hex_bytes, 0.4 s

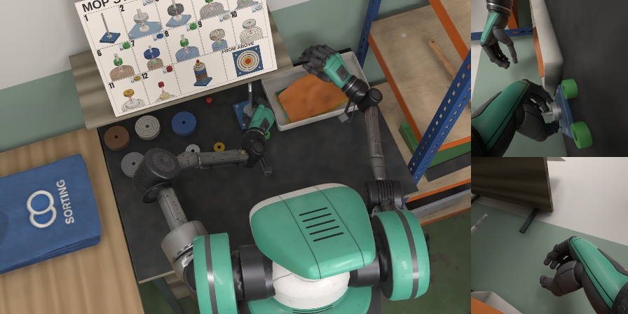R 146 1576 1012, -78 34 53, -24 -94 25, 20, tips 15 29 124, 21 64 125, 4 65 125, -12 64 122, -28 67 109. L -16 1676 900, -46 55 70, -79 10 -60, 29, tips 14 -25 124, 20 -75 126, 5 -63 124, -12 -63 122, -28 -64 109. Base. Camera 1709, -4 91 41, 100 4 0

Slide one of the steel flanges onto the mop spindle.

800800800800800800CA38008008008008008008008008008008008008008008007FE7FA805800800800B557E78F283F80F7178337FF7D78148007F08017FE7DF7FC800800800
